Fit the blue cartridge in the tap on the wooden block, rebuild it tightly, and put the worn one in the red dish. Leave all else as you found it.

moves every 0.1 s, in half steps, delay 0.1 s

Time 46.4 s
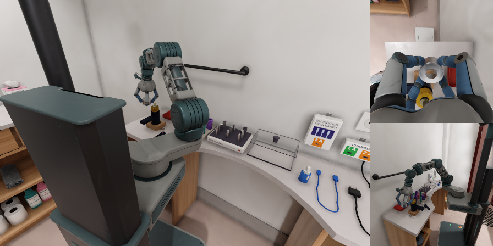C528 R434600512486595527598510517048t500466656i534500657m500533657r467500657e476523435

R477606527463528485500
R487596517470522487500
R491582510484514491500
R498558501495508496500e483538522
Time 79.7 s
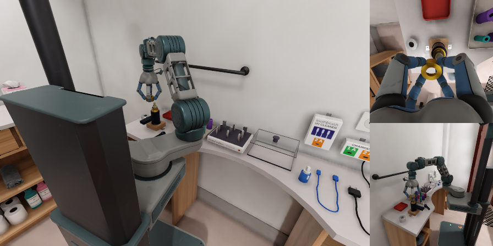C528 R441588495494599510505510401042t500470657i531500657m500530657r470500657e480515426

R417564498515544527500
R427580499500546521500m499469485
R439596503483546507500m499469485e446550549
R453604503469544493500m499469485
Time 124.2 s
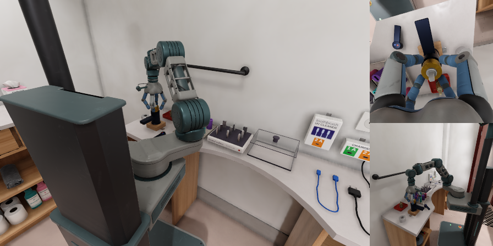C528 R450604495500600500496500600057t500462657i538500657m500538657r462500658e480520432

R502498501500388500500
R499500502500388500500
R500500500500388500500
R501498498500388500500
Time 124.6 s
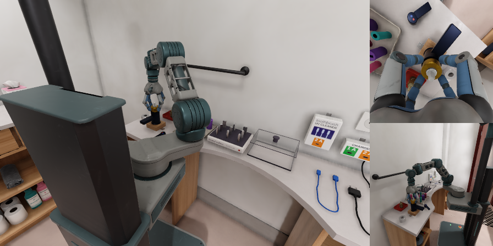C528 R450604495500600500423500564057t500462657i538500657m500538657r462500658e480521432

R500498500500388500500e500502500
R500500500500388500500
R498500499502388499500
R498500499502388499500
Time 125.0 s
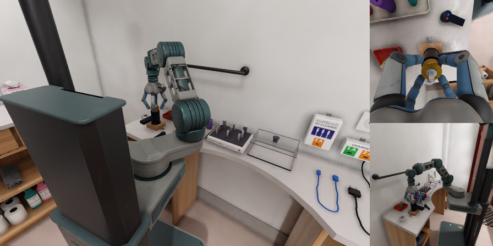C528 R450604495500600500401500487057t500462657i538500657m500538657r462500658e481521432

R500500500500388500500
R502500501500388500500e502506501
R502500501500394500500
R501500498501434498500
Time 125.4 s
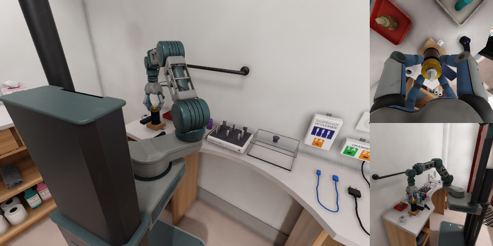C528 R450604495500600500434500424057t500462657i538500657m500538657r462500658e480521432

R498500499500476500500
R500500500500496500500
hold
hold
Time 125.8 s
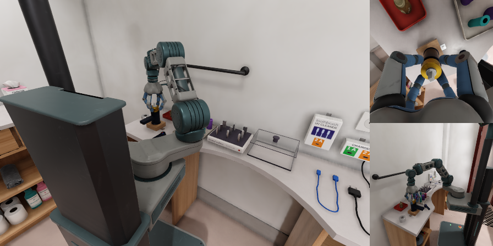C528 R450604495500600500470500405057t500462657i538500657m500538657r462500658e480521432

R500500500500504500500t500504500i495500500m500496500r506500500
R500500500500506500500
R500500500500506500500t500504500m500496500
R500500500500512500500t500504500i495500500m500496500r506500500
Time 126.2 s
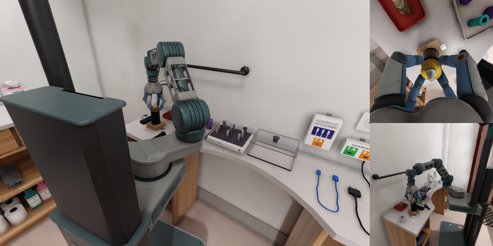C528 R450604495500600500468500405052t500465657i535500657m500536657r466500658e480521432

R500500500500530500500t500504500i495500500m500496500r500500499
R500500500500552500500t500504500i499500500m500496500
R500500500500578500500t500499500i499500500m500500501r502500499
R500500500500594500500t500506497i488500495m500489496r515500495e503506497
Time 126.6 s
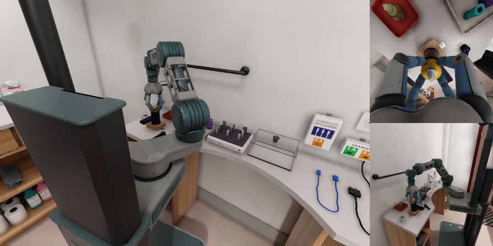C528 R450604495500600500448500415046t500468657i532500658m500533657r467500658e480521432

R500500500500602500500t500514494i476500489m500477490r525500490
R501500498500604500500t500520491i468500484m500469484r531500485
R500498500500604500500r531500485
R500498500500604500500i470500485
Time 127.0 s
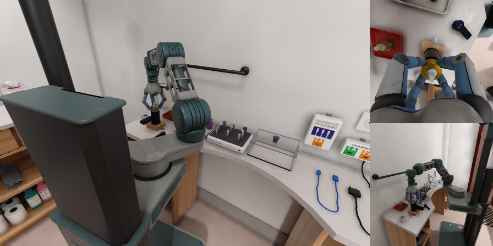C528 R450604495500600500404500471043t500470656i531500657m500531657r469500657e480521432

R500498500500604500500
R500498500499604502500t500517493
R500498500499604502500e504506499
R500498500500604500500
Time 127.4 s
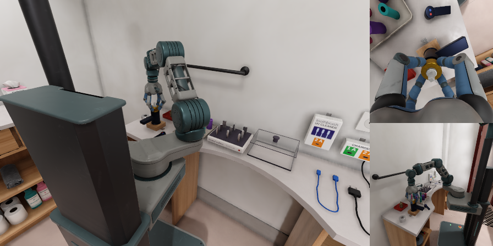C528 R450604495500600500411500546042t500470656i531500657m500531657r470500657e480520432

R500498500500604500500
R500498500500604500500
R500498500500602500500
R500498500499602502500
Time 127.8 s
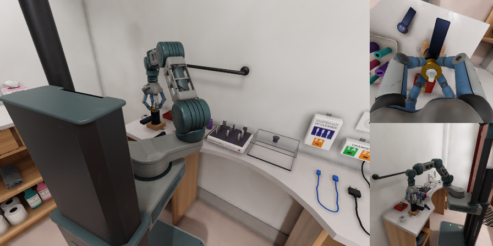C528 R450604495500600500459500591042t500470656i531500657m500531657r470500657e480521432

R500498500501604502500e505506497
R500498500500604500500
R500498500500604500500
R500498500500604500500
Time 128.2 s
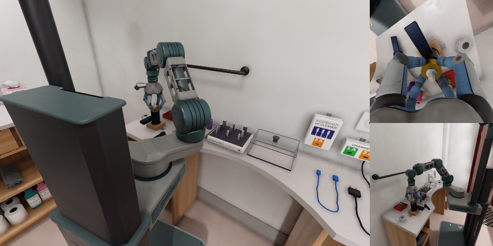C528 R450604495500600500542500591042t500470656i531500657m500531657r470500657e480522432

R500498500502604501500
R500498500502604501500m501471485
R500498500500604500500m501471485
R502498501500604500500m501471485e503504497
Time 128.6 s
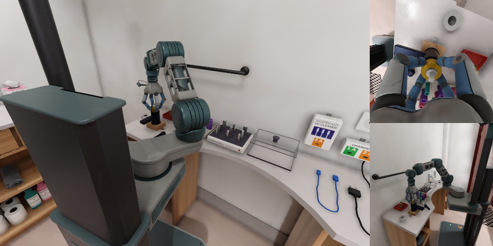C528 R450604495500600500593500536042t500470656i531500657m500531657r470500657e480521432

R502498501502604501500m501471485
R502498499502604501500m501471485
R500498500500604500500m502471485
R500498500500598500500m502471485
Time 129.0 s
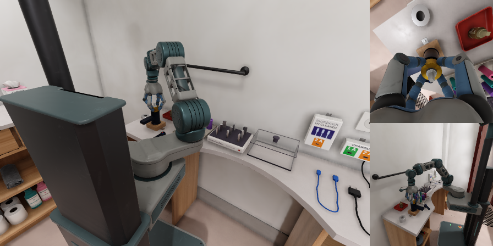C528 R450604495500600500595500470042t500470656i531500657m500531657r470500657e480521432

R501498498500562500500m502471485
Rm502471485
Rm502471485
Rm502471485
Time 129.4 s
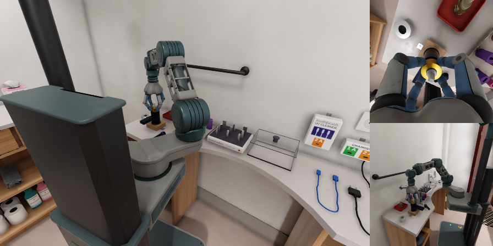C528 R450604495500600500565500424042t500470656i531500657m500531657r470500657e480520432

Rt500513495i477500490m502478490r523500490
Rt500504498i492500497m501492497r508500497
R500498500500496500500t500499500i501500500m500501500r499500500
R500498500500492500500t500497500i503500500m500503500r497500500
R500500500500488500500t500496500i504500500m500504500r496500500
R501500498500470500500
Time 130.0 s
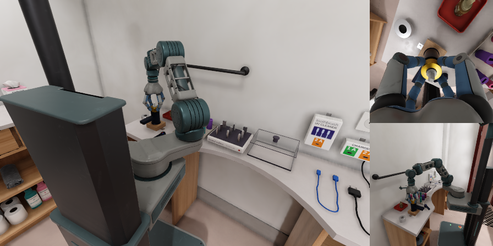C528 R450604495500600500567500426047t500468656i533500657m500533657r467500657e480520432

R501500498500446500500i503500500m500503500r497500500
R500500500500420500500t500498501i503500500r497500500e500504500
R499500502500400500500m500502500
R500500500500390500500t500498501r498500500
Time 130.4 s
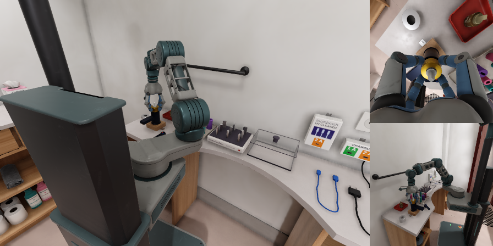C528 R450604494500600500585500448053t500465656i536500657m500536657r464500657e480521432

R502498501500388500500
R500500500500388500500m500501500e504504495
R500500500500388500500
R501500498500388500500
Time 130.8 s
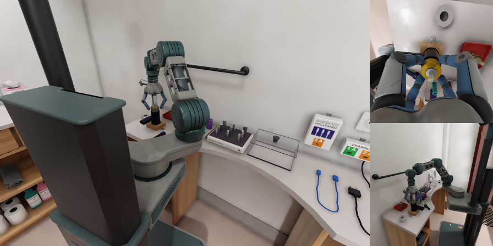C528 R450604495500600500594500535056t500463657i538500657m500537657r462500657e480521432

R500500500500388500500
R500500500500388500500
R500500500500388500500e500502500
R500500500500388500500
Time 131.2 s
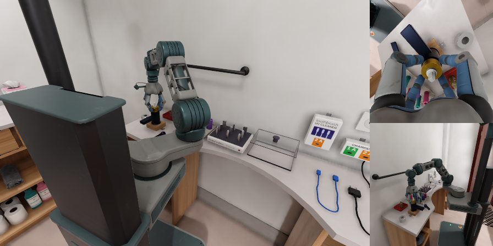C528 R450604495500600500537500593057t500463657i538500657m500538657r462500657e480520432

R500500500500388500500
R500498500500388500500e500502500
R500500500500386500500
R500500500501388498500
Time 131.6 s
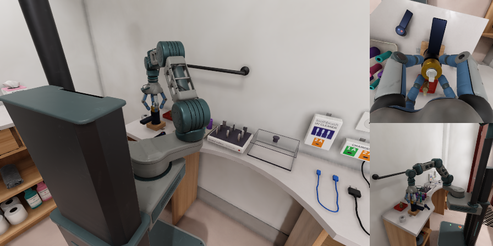C528 R450604495500600500457500590057t500463657i538500657m500538657r462500657e480521432

R500498500501388498500
R500500500500388500500e502506499
R500500500500388500500
R500500500500388500500
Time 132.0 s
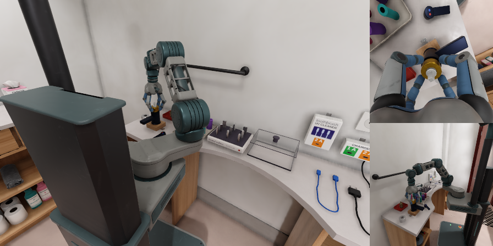C528 R450604495500600500404500528057t500463657i538500657m500538657r462500657e480521432

R500500500500388500500
R500500500500388500500
R500498500500388500500
R498500499502388499500
